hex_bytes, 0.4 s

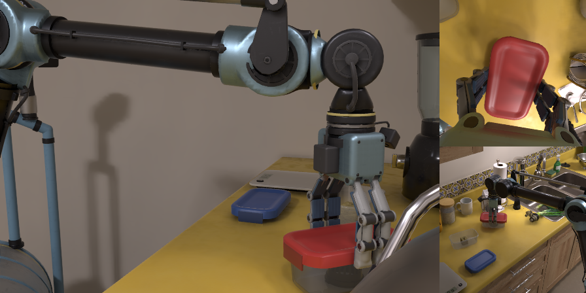R 175 245 623, 0 100 -1, 35 -1 -94, 97. Camera 304, 0 17 99, 100 1 0

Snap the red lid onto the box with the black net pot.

7FA7FE7A980080080046D
